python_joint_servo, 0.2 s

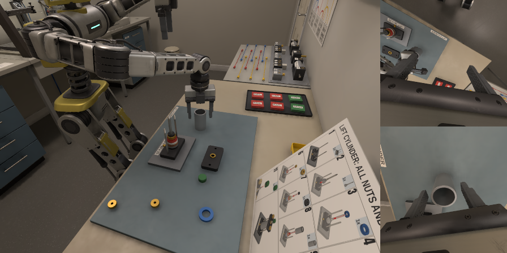R joints 86 30 -103 75 -89 75 -50, 527 -170 77, 0 0 -100, 100 9 0, 72. L joints 113 8 -83 82 -69 102 -102, 403 -26 359, 0 0 -100, 0 100 0, 110. Torso joints 430. Base. Camera 553 -843 526, -8 80 -60, 100 7 -5
right.servo_j([1.500, 0.520, -1.790, 1.304, -1.561, 1.312, -0.869])
right.gripper.move(0.072)
left.servo_j([1.964, 0.137, -1.455, 1.427, -1.202, 1.784, -1.788])
left.gripper.move(0.110)
torso.move(0.430)
base.move(0.000, 0.000, 0.000)

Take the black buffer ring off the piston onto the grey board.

right.servo_j([1.539, 0.536, -1.774, 1.331, -1.543, 1.352, -0.862])
